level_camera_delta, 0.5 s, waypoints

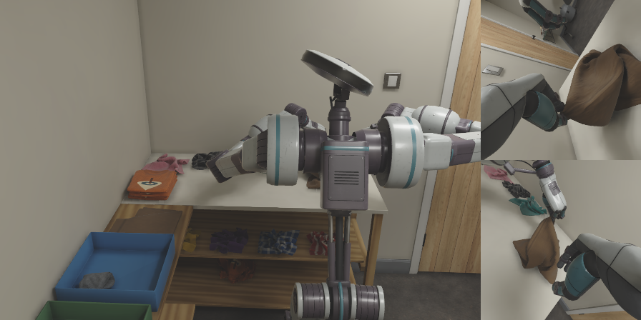R 579 810 1893, 0 100 1, -38 -1 92, 35, tips 22 30 153, 30 85 155, 6 86 155. L 365 837 2104, -3 82 57, -100 0 -4, 0, tips 21 -45 154, 31 -64 155, 6 -60 153. Base. Camera 1815, 0 41 91, 100 0 0

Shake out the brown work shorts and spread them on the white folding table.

R500500500500500500499t500500500i500500500m500500500 L496478490509500501500t505463484i497526488m501508496
